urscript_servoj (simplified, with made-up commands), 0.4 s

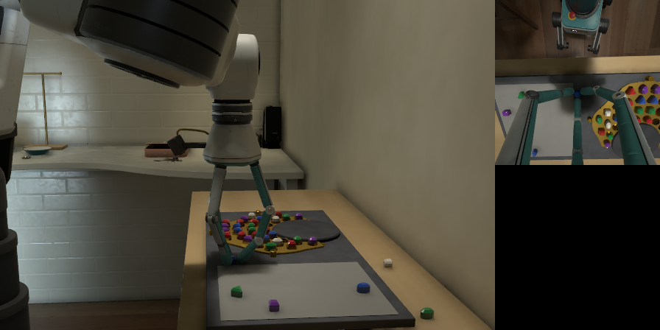R joints 78 27 -98 128 71 -87 36, 399 16 26, 0 0 -100, 40 92 0, 15, tips 0 -14 199, 12 7 199, -12 7 199. Torso joints 336. Base. Camera 469 -741 301, -6 98 -17, 100 6 0
servoj([1.3632, 0.4701, -1.7124, 2.2349, 1.2321, -1.5178, 0.6279])
rq_move(234)
set_thumb([0.000, -0.014, 0.199])
set_index([0.012, 0.007, 0.199])
set_middle([-0.012, 0.007, 0.199])
set_torso([0.336])
set_base([0.000, 0.000, 0.0000])

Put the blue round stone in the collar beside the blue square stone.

servoj([1.3618, 0.4705, -1.7134, 2.2352, 1.2295, -1.5165, 0.6281])
rq_move(255)
set_thumb([0.000, -0.010, 0.199])
set_index([0.007, 0.004, 0.198])
set_middle([-0.007, 0.004, 0.198])
set_base([0.000, 0.000, 0.0001])
